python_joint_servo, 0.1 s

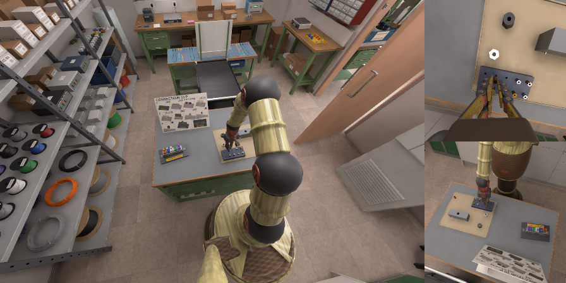R joints 7 26 37 95 -1 22 -21, 539 -65 96, -1 0 -100, 26 -97 0, 10. Torso joints 411. Base. Camera 48 175 1028, 52 -12 -85, -22 -98 0
arm.servo_j([0.126, 0.458, 0.650, 1.657, -0.011, 0.377, -0.375])
arm.gripper.move(0.010)
torso.move(0.411)
base.move(0.000, 0.000, 0.000)

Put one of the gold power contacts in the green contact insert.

arm.servo_j([0.068, 0.436, 0.630, 1.658, -0.010, 0.423, -0.317])
arm.gripper.move(0.000)
